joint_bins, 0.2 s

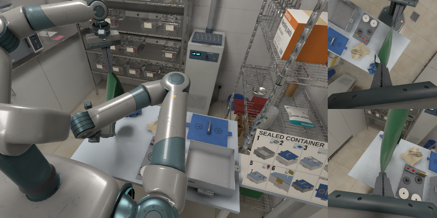R joints 101 -3 -88 136 70 -100 -60, 396 105 258, 51 17 -84, 31 -95 0, 2. L joints 130 26 -110 83 125 -94 91, 616 154 462, 0 0 -100, -64 77 0, 2. Torso joints 764. Base. Camera -52 -285 912, 71 19 -68, 27 -96 2

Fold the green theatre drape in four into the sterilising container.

141 132 132 121 156 142 127 6 123 123 131 123 125 129 113 6 128 128 128 128
